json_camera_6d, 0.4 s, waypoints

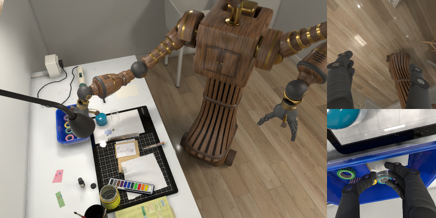R -478 93 1485, -33 74 58, 19 66 -73, 23, tips 0 -19 144, 23 16 146, 0 21 147, -23 15 145. L 505 87 1179, -1 69 72, -89 -34 31, 126, tips 0 76 145, 23 -74 147, 0 -74 147, -23 -74 147. Camera 1186, 0 -69 -73
{"right": {"position": [-0.478, 0.093, 1.485], "rotation": [0.923, 0.129, 0.362, 0.193, 0.657, -0.728], "gripper": 0.023, "thumb": [0.000, -0.019, 0.144], "index": [0.023, 0.016, 0.146], "middle": [0.000, 0.021, 0.147], "ring": [-0.023, 0.015, 0.145]}, "left": {"position": [0.505, 0.087, 1.179], "rotation": [-0.461, 0.642, -0.613, -0.887, -0.338, 0.314], "gripper": 0.126, "thumb": [0.000, 0.076, 0.145], "index": [0.023, -0.074, 0.147], "middle": [0.000, -0.074, 0.147], "ring": [-0.023, -0.074, 0.147]}}

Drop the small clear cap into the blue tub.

{"right": {"position": [-0.477, 0.092, 1.481], "rotation": [0.923, 0.129, 0.362, 0.193, 0.658, -0.728], "gripper": 0.023, "thumb": [0.000, -0.021, 0.144], "index": [0.023, 0.017, 0.146], "middle": [0.000, 0.023, 0.147], "ring": [-0.023, 0.015, 0.146]}, "left": {"position": [0.505, 0.088, 1.179], "rotation": [-0.461, 0.642, -0.612, -0.887, -0.337, 0.314], "gripper": 0.126, "thumb": [0.000, 0.076, 0.145], "index": [0.023, -0.074, 0.147], "middle": [0.000, -0.074, 0.147], "ring": [-0.023, -0.074, 0.147]}}
